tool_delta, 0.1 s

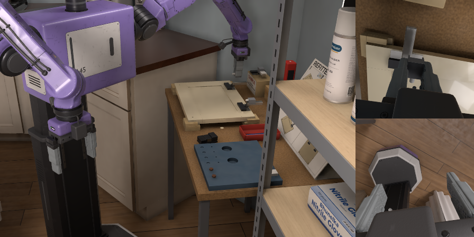R -258 568 916, 0 100 0, -67 0 -74, 94. L 276 650 1805, -1 100 0, 14 0 -99, 23. Base. Camera 1548, 0 44 90, 100 -1 0

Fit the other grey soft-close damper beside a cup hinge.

R500500500500500500500 L502486522501501500477 B500500500
